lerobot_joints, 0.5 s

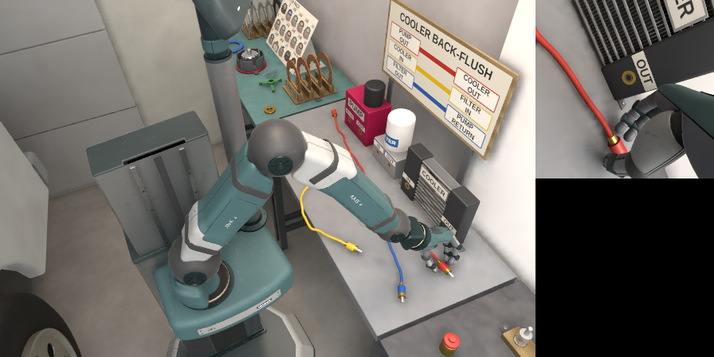R joints -71 30 115 -13 -30, 255 548 785, 36 13 -92, -8 99 10, 28, tips 15 24 124, 21 67 125, 4 67 125. Torso joints 482. Base. Camera 609 -14 1696, -66 25 -71, 44 89 -10
{"j1.pos": -70.8, "j2.pos": 29.9, "j3.pos": 115.4, "j4.pos": -12.8, "j5.pos": -30.1, "grip.pos": 29, "thumb_x.pos": 15.2, "thumb_y.pos": 23.9, "thumb_z.pos": 124.2, "index_x.pos": 21.3, "index_y.pos": 67.2, "index_z.pos": 125.4, "middle_x.pos": 3.8, "middle_y.pos": 66.7, "middle_z.pos": 125.4, "t1.pos": 482.4, "forward.pos": 0.0, "left.pos": 0.0, "turn_left.pos": 0.0}

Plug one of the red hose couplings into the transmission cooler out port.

{"j1.pos": -70.9, "j2.pos": 30.5, "j3.pos": 115.5, "j4.pos": -13.4, "j5.pos": -30.1, "grip.pos": 13, "thumb_x.pos": 15.1, "thumb_y.pos": 31.0, "thumb_z.pos": 124.2, "index_x.pos": 21.3, "index_y.pos": 57.8, "index_z.pos": 125.5, "middle_x.pos": 3.8, "middle_y.pos": 57.2, "middle_z.pos": 125.5, "t1.pos": 482.3, "forward.pos": 0.1, "left.pos": 0.0, "turn_left.pos": 0.0}
